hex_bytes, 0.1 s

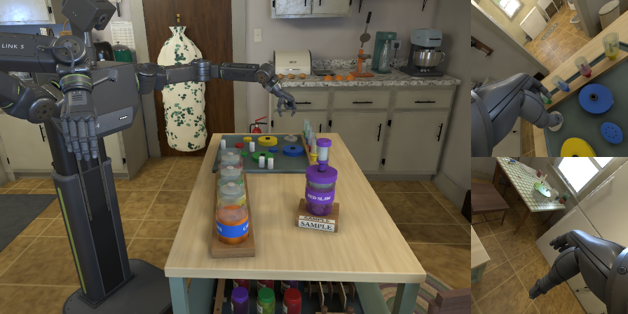R -313 261 688, 0 100 0, 32 0 -95, 81, tips 13 -10 103, 18 89 104, 3 90 105, -11 90 102, -24 88 86. L 214 429 1464, 0 100 0, -100 0 -3, 23, tips 13 -15 104, 13 -64 105, 5 -37 63, -8 -34 55, -18 -33 50. Base. Camera 1447, -1 39 92, 100 2 0

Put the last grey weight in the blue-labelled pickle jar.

80080080080080080000080080080080080080080080080080080080080080080072E78787D8017FD75CB8B800800800800800800800800800800800800800800800800800800
